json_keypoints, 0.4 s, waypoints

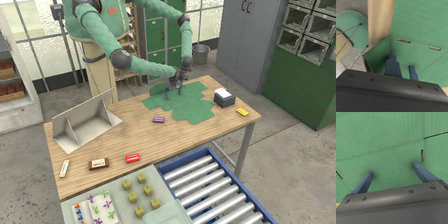R 672 -44 15, 0 0 -100, -48 -88 0, 109. L 654 86 31, -15 -29 -95, 88 -48 1, 0. Base. Camera 1423 -1439 1135, -39 67 -63, 87 50 0
{"right": {"points": [672.2, -43.9, 134.7, 703.3, 12.5, 14.7, 641.3, -100.7, 14.7]}, "left": {"points": [671.7, 120.7, 144.2, 662.3, 81.2, 30.9, 644.8, 90.7, 30.8]}, "base": [0.0, 0.0, 0.000]}

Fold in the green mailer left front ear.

{"right": {"points": [670.6, -44.9, 117.3, 700.5, 10.8, -3.7, 639.1, -103.9, -1.7]}, "left": {"points": [713.2, 143.8, 154.2, 703.6, 103.9, 41.0, 685.6, 113.7, 40.9]}}
